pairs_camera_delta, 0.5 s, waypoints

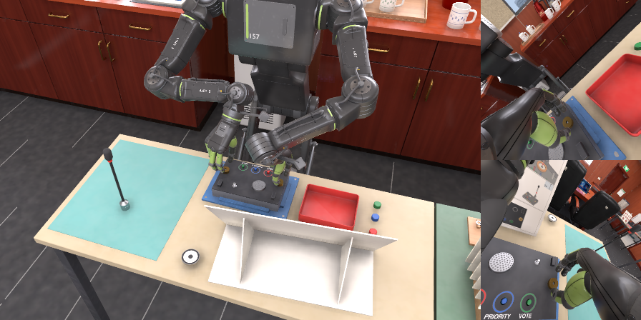R -47 11 1291, 3 73 69, -62 55 -55, 31, tips 15 23 124, 24 70 125, 6 70 125, -10 40 66, -21 39 60. L 120 50 1251, 2 72 69, -48 62 -62, 30, tips 15 -24 124, 24 -70 125, 6 -70 125, -10 -40 66, -22 -39 59. Base. Camera 1789, -2 -72 -69

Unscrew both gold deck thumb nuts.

R: position x=+0 y=+2 z=+4 rotation rx=+0.7 ry=+7.2 rz=+7.3 grip=-1 thumb thumb_x=+0 thumb_y=+0 thumb_z=+0 index index_x=+0 index_y=+0 index_z=-1 middle middle_x=+0 middle_y=+0 middle_z=-1 ring ring_x=+0 ring_y=+1 ring_z=-1 little little_x=+0 little_y=+0 little_z=-1 | L: position x=-1 y=+2 z=+3 rotation rx=+0.4 ry=+7.2 rz=+6.9 grip=-1 thumb thumb_x=+1 thumb_y=+0 thumb_z=+0 index index_x=+0 index_y=+1 index_z=+0 middle middle_x=+0 middle_y=+0 middle_z=-1 ring ring_x=+0 ring_y=+0 ring_z=+0 little little_x=+0 little_y=+0 little_z=-1 | base forward=+0 left=+0 turn_left=+0.0
